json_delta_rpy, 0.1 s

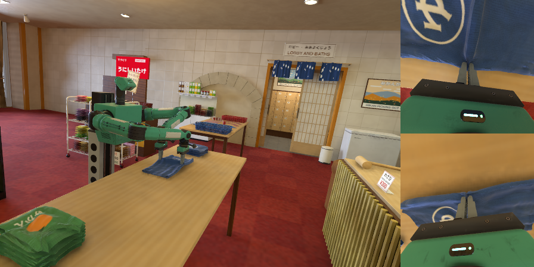R 629 -1 51, 0 0 -100, -1 -100 0, 4. L 447 -3 49, 1 1 -100, -2 -100 -1, 5. Base. Camera 1246 -1415 593, -33 92 -20, 93 35 10

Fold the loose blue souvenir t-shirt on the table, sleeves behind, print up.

{"right": {"position": {"x": 0.4, "y": 0.1, "z": 13.7}, "grip": 0.05}, "left": {"position": {"x": 0.4, "y": 0.0, "z": 14.0}, "grip": 0.00}}
